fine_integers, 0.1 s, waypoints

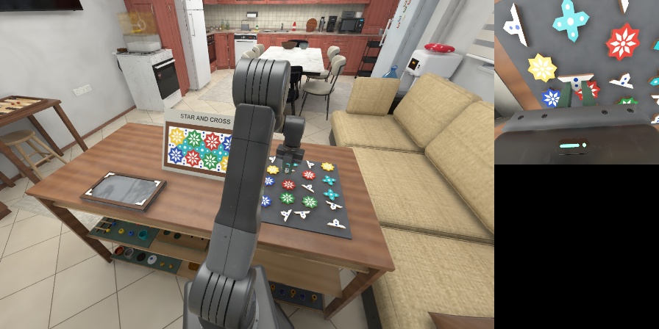R 497 -330 62, 0 0 -100, -60 -80 0, 18. Base. Camera -85 -20 633, 75 -16 -64, -21 -98 0
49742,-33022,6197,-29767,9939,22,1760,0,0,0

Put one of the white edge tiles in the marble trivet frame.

49078,-30047,9597,-29787,9868,-51,929,16,-3,6
